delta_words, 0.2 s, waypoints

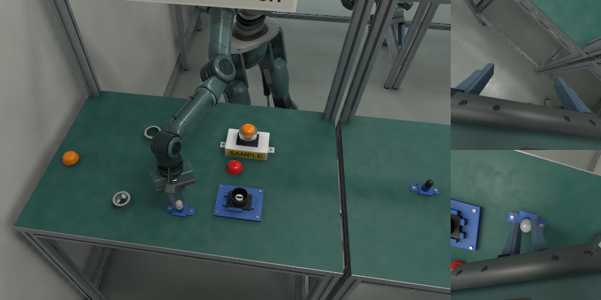R -143 893 535, 6 98 -21, -94 -1 -33, 19. L 596 794 1143, 18 85 -49, -94 0 -35, 110. Base. Camera 943, -1 78 63, 100 1 0

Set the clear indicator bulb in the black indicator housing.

R right 2 up 26 tipaway 0 close 4 L up 1 cw 1
